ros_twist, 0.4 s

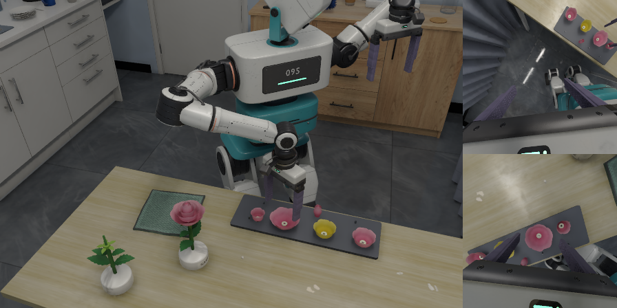R 402 -150 100, -1 0 -100, -95 -32 1, 105. L 271 272 398, 0 0 -100, 0 -100 0, 128. Base. Camera 1239 -588 994, -76 26 -59, 35 94 -4

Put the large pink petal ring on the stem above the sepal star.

right_twist: {linear: {x: -0.008, y: 0.028, z: -0.037}, angular: {x: 0.00, y: -0.02, z: 0.06}}
right_gripper: {position: 0.105}
left_twist: {linear: {x: 0.000, y: 0.000, z: 0.000}, angular: {x: 0.00, y: 0.00, z: 0.00}}
left_gripper: {position: 0.128}
cmd_vel: {linear: {x: 0.000, y: 0.000}, angular: {z: 0.000}}
